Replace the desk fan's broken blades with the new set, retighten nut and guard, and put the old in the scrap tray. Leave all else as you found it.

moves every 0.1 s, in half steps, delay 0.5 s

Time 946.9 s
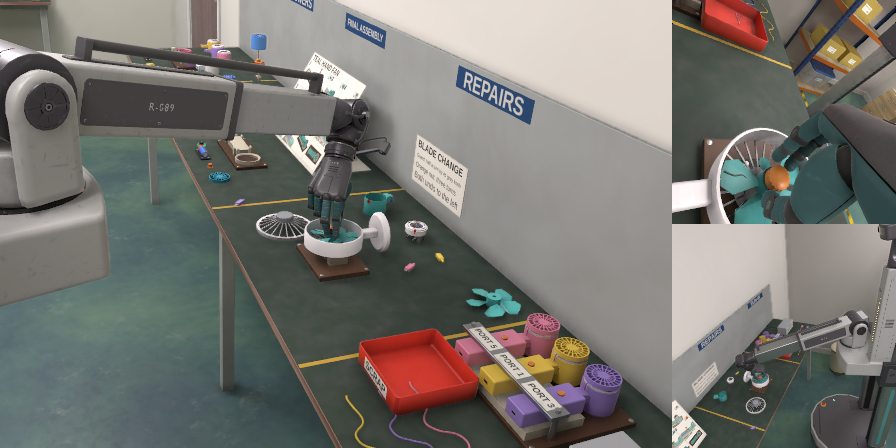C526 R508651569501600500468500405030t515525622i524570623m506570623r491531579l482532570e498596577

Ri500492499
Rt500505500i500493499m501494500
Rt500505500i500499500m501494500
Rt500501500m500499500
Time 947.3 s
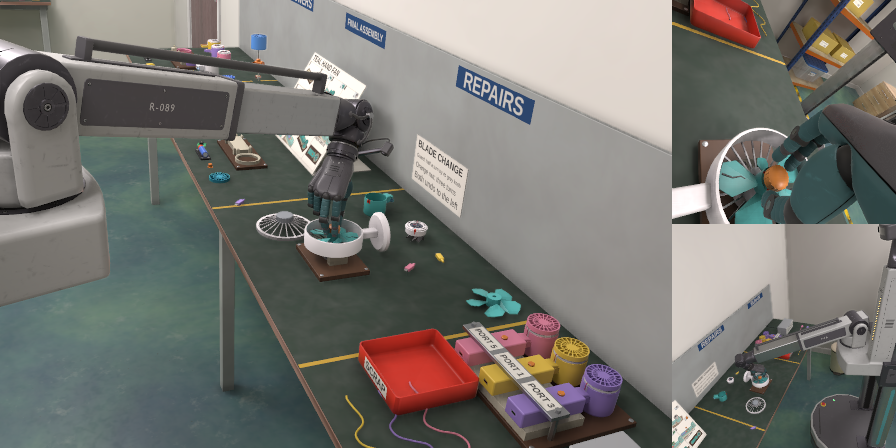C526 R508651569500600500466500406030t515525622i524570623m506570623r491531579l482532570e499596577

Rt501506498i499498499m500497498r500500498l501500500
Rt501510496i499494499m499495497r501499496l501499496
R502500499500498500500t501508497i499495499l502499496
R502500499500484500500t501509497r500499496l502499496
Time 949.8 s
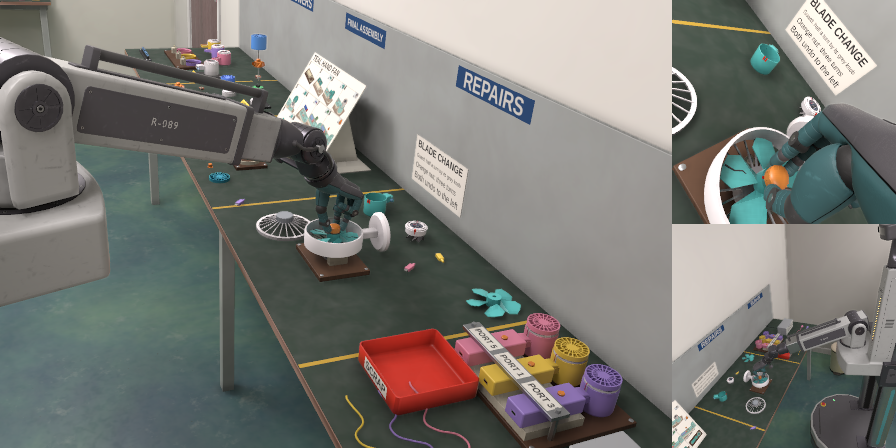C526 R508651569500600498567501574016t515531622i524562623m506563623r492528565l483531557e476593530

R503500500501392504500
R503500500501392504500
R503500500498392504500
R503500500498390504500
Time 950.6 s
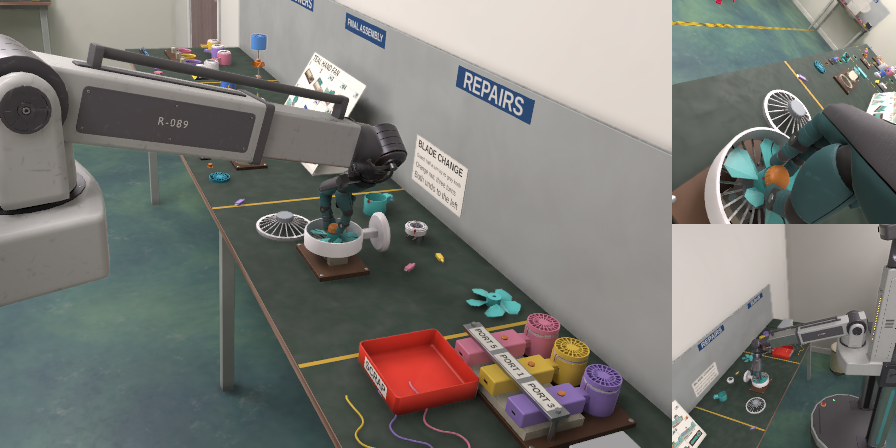C526 R508651569501600500428501570016t515531622i524562623m506563623r492529565l483531557e511595537

R501500502498468501500
R501500502498492501500
hold
Rt499511497i499495499m500495498
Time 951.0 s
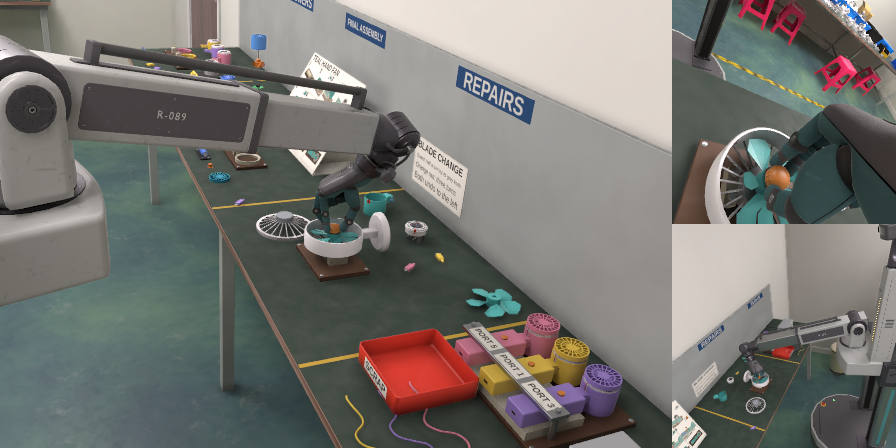C526 R509651568501600501400501495016t514531621i524562623m506563623r492529565l483531557e518596557

R503498500t500505498i500498499m500498499r500500499
Rt500499500i500501500m500501500r500500499l501500500
R501498502500506500500r499500500l499500500
R500498500500514500500t500499500r499500500l499500500
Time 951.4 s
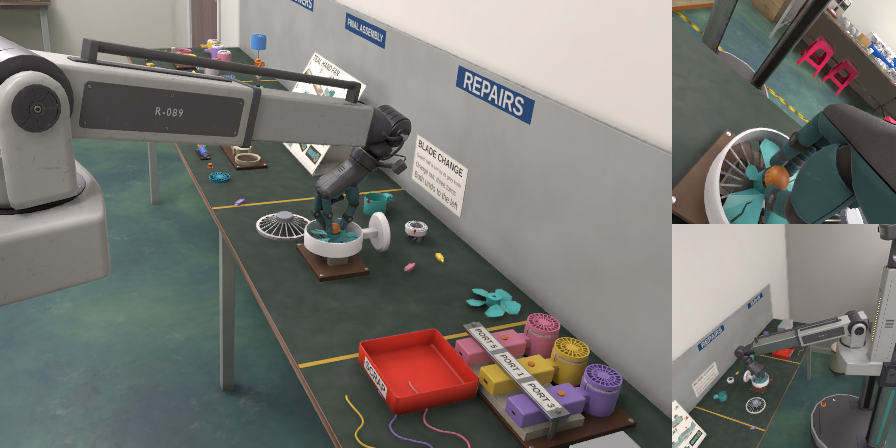C526 R508651569500600500408500462016t514531621i524562623m506562623r492529565l483531557e516596566

R502498499500530500500t500499500i499500500m500501500r500500499l500500501
R502500499500552500500t500498500i500501500m500502500r501500500l501500500
R502500499500574500500t500495500i500506500m500505500r500500502l501500502
R502500499500594500500i500507500r500499505l500500508
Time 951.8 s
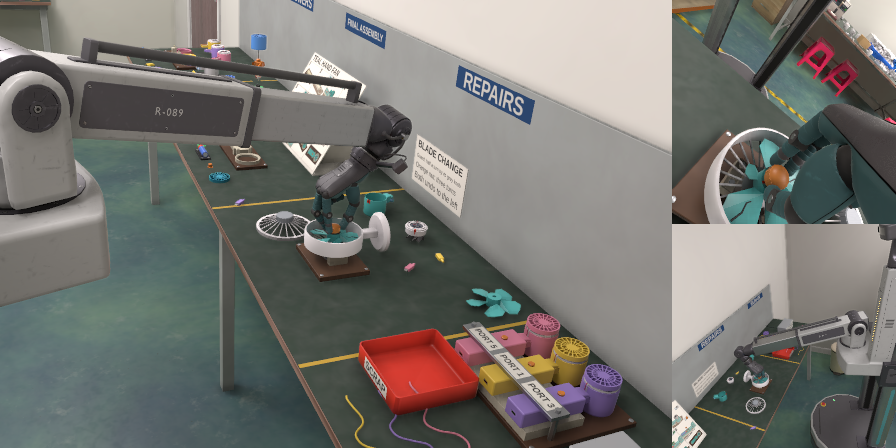C526 R509650569500600500407499462018t515530622i524563623m506564623r492529565l483531557e516596566

R502500499502602499500t500498500i500505500r499501509l500500506
R502500499502606499500i500501500l500501509
R500500497502606499500r499502505l500501505
R500500497502606499500r499502504l500501504
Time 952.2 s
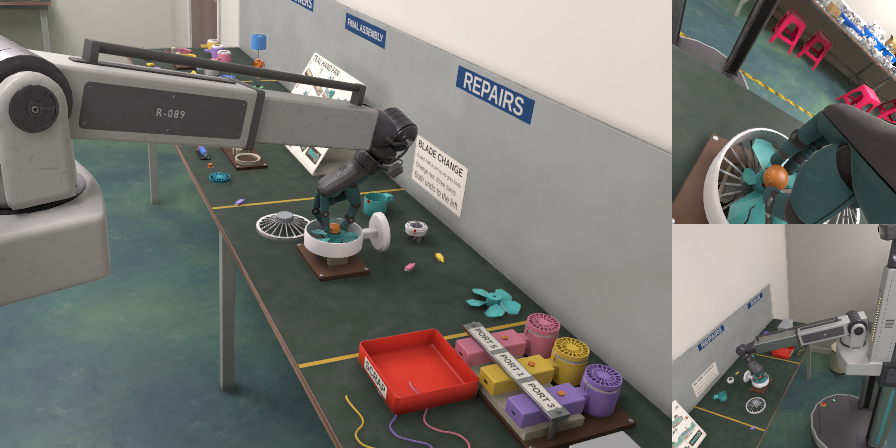C526 R509650569500600499400500491022t515528622i524565623m506565623r493529565l483531557e518596561

R502498499502604499500m501500500r500501503l500501502
R502498499502604499500l500501502
R499500498502606499500l500501502
R499500498500606497500l500500503
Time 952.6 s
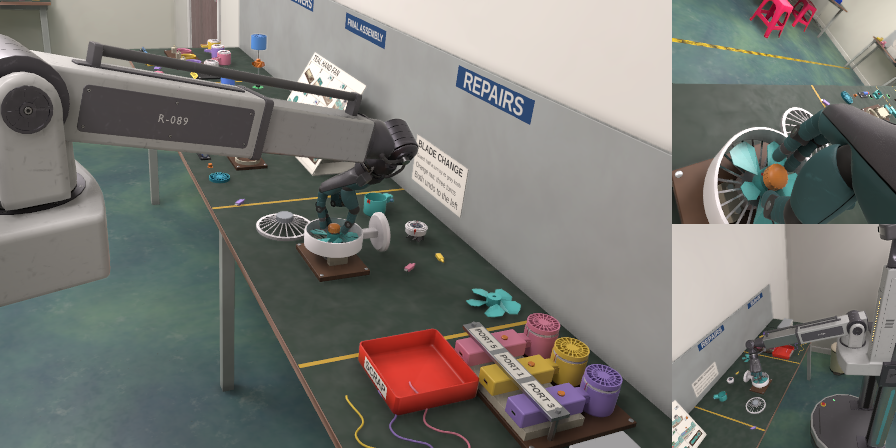C526 R509650569500600499422501563029t515525622i524570623m506569623r492530574l483531565e515595543

R500500500500600497500l500500502
R500500500502592496500
R500500500500586497500l500500501
R498500501500584497500
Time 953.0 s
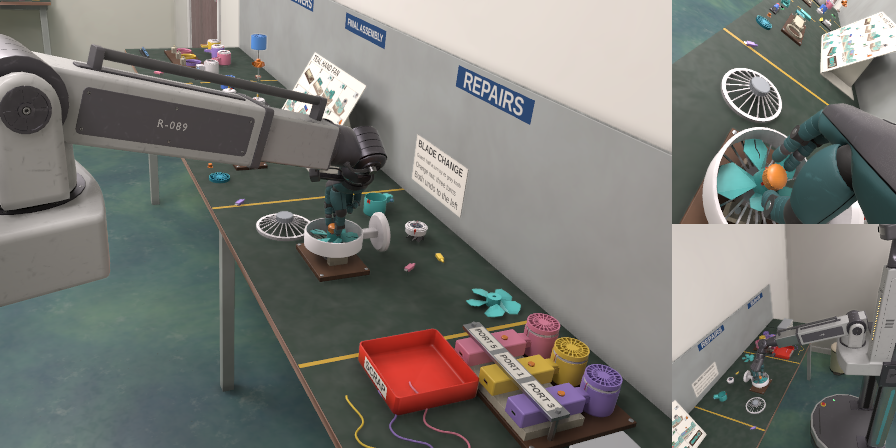C526 R509650569499600499489501599029t515525622i524570623m507569623r492531577l482532568e500594529

R500500503499584498500
R500500503499590498500
R503500503497598497500
R504500502497604497500
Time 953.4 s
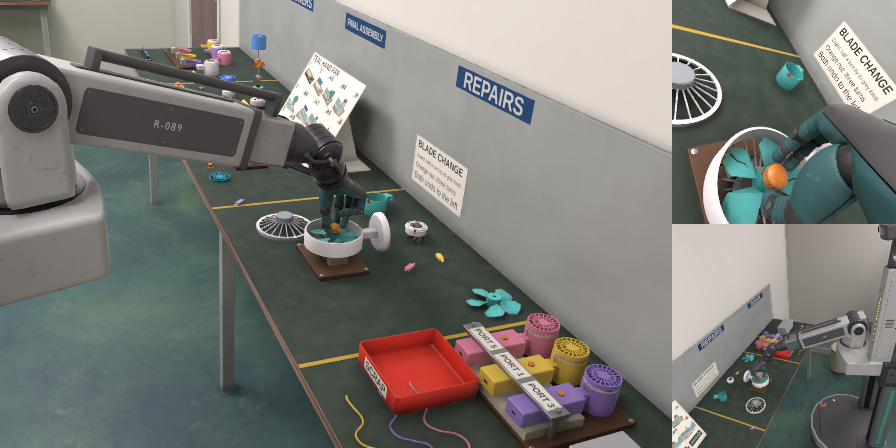C526 R508651568498600500559501581029t515525622i524570623m507569623r492531578l482532570e481593527

R504500499497606497500
R504500499497606497500
R503500500496606498500
R501500502497606500500
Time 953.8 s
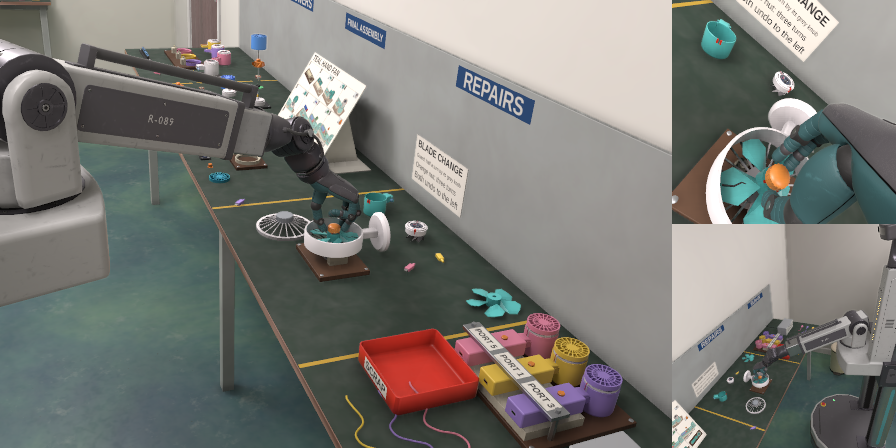C526 R508651569498600500596502528029t515525622i524570623m507569623r492531578l482532570e470593537

R503500500498606501500
R504500499497606503500
R503500500497606503500
R502502499498604501500
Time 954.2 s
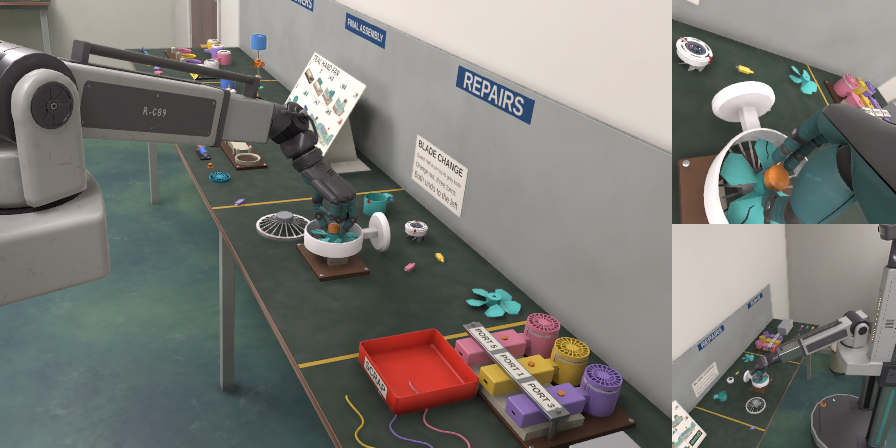C526 R509651569500600501587501451029t515525622i524570623m507569623r492531578l482532570e469594556

R503502497498602501500
R502500499497570503500
R503498500497528503500
hold
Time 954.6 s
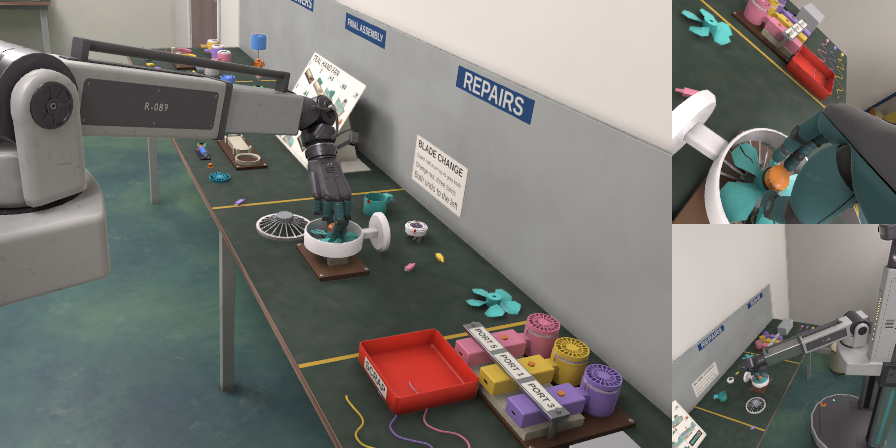C526 R509651569500600501526501403029t515525622i524570623m507569623r492531578l482532570e482595573

R502500499
hold
hold
Rt500502500i500497500m500497500
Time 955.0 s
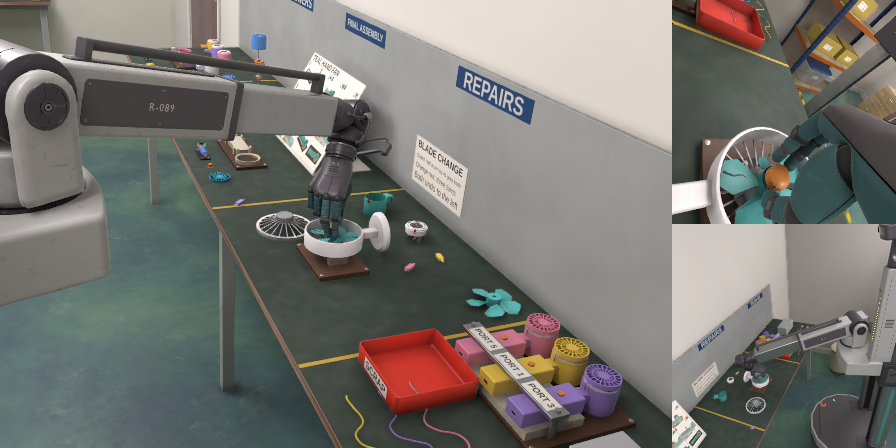C526 R509651569500600500467500406029t515525622i524570623m507569623r492531578l482532570e498596578

Rt500504500i500495500m500495500
Rt500504500i500495500m500495500
Rt500504501i500494500m500495500
Rt500504500i500494499m500494500
Rt500504500m500500499
Rt501504498i499498499m499497498
